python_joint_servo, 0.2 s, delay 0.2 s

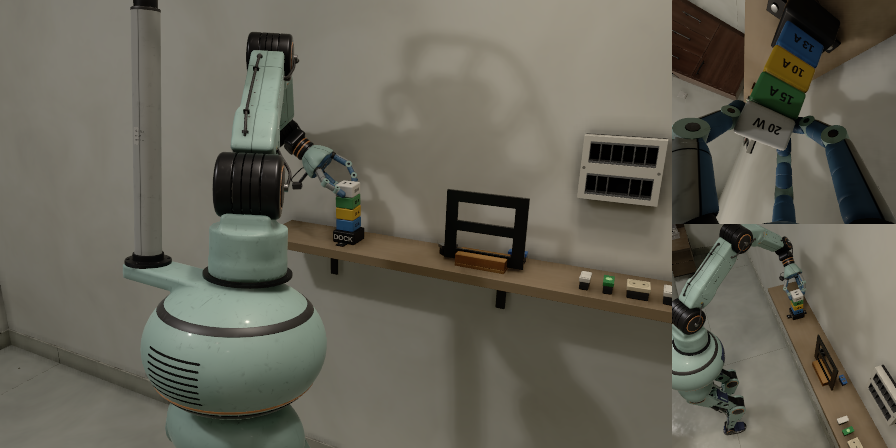R joints -31 43 83 -53 83 53, 518 99 148, 13 -81 -57, 99 9 9, 39, tips 0 -55 148, 12 7 147, -13 7 146. Torso joints 291. Base. Camera -827 -667 533, 82 49 -30, 51 -86 -1
arm.servo_j([-0.543, 0.754, 1.448, -0.927, 1.448, 0.932])
arm.gripper.move(0.039)
arm.move_thumb(0.000, -0.055, 0.148)
arm.move_index(0.012, 0.007, 0.147)
arm.move_middle(-0.013, 0.007, 0.146)
torso.move(0.291)
base.move(0.000, 0.000, 0.000)

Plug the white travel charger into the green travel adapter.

arm.servo_j([-0.545, 0.752, 1.453, -0.932, 1.446, 0.935])
arm.gripper.move(0.078)
arm.move_thumb(0.000, -0.085, 0.142)
arm.move_index(0.025, 0.015, 0.145)
arm.move_middle(-0.027, 0.014, 0.143)
